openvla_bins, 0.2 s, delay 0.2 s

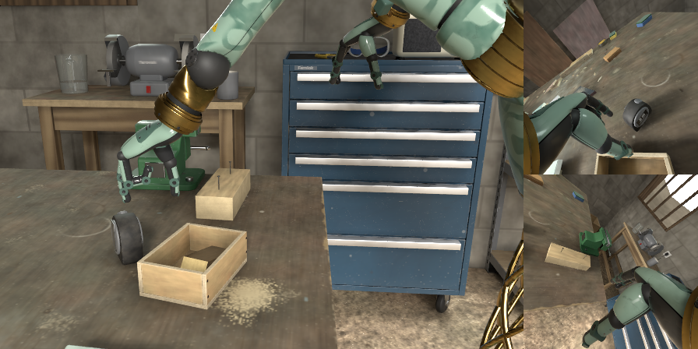R 166 -165 866, 0 95 30, -64 -23 73, 81, tips 13 -10 103, 18 89 104, 3 90 105. L -160 25 701, 4 89 46, 98 -13 17, 37, tips 13 -5 106, 13 -73 107, 5 -36 61. Camera 352, 0 -95 -30

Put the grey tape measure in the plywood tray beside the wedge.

128 128 128 128 128 128 255 128 128 128 128 128 128 128 128 128 115 131 137 131 109 129 151 128 128 128 128 128 128 128 128 128
